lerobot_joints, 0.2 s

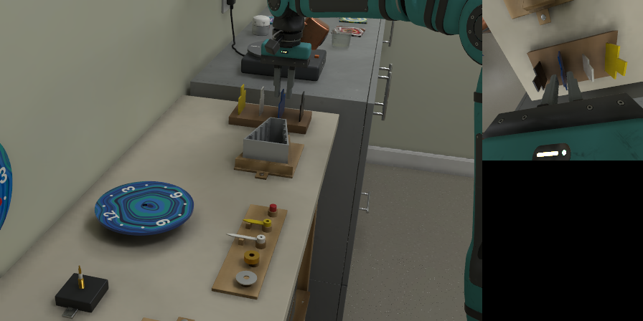R joints 10 8 94 0 78 46, 725 -116 79, 0 0 -100, 83 56 0, 17. Camera -171 854 568, 65 -61 -46, -67 -74 3
{"j1.pos": 10.0, "j2.pos": 7.7, "j3.pos": 94.0, "j4.pos": 0.1, "j5.pos": 78.1, "j6.pos": 46.3, "grip.pos": 15}

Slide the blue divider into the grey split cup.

{"j1.pos": 9.9, "j2.pos": 7.7, "j3.pos": 93.9, "j4.pos": 0.1, "j5.pos": 78.2, "j6.pos": 46.3, "grip.pos": 0}
